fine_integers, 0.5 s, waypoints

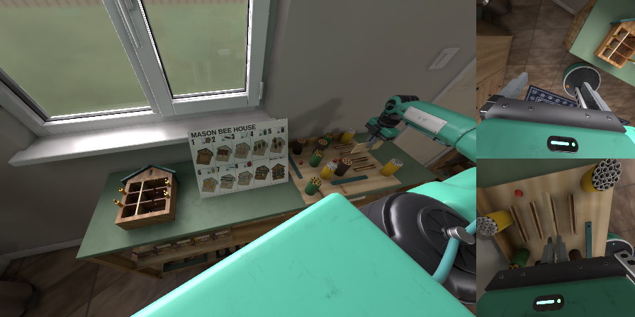R 317 -853 133, 1 0 -100, -96 27 -1, 5. L 491 505 443, 0 0 -100, 0 -100 0, 110. Base. Head -28 48. Camera 122 -39 654, 59 -32 -74, -48 -88 0
31672,-85316,13284,-18970,24988,-99,528,49085,50467,44297,-31414,-15,31,11000,0,0,0,-4967,8347

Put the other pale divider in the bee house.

33176,-80444,24284,-20111,24127,-33,28,49137,50536,44275,-31421,-14,12,11000,2,22,1,-4960,8346
